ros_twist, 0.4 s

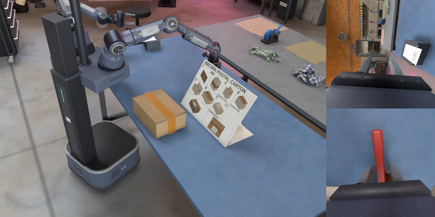R 531 -574 28, 0 0 -100, 98 -18 0, 50. L 527 138 250, 84 -52 -14, -12 7 -99, 50. Base. Camera -945 -1448 1083, 60 52 -61, 66 -75 1

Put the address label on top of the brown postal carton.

right_twist: {linear: {x: 0.000, y: 0.013, z: 0.103}, angular: {x: 0.00, y: 0.00, z: 0.00}}
right_gripper: {position: 0.050}
left_twist: {linear: {x: 0.000, y: 0.000, z: 0.000}, angular: {x: 0.00, y: 0.00, z: 0.00}}
left_gripper: {position: 0.050}
cmd_vel: {linear: {x: 0.000, y: 0.000}, angular: {z: 0.000}}
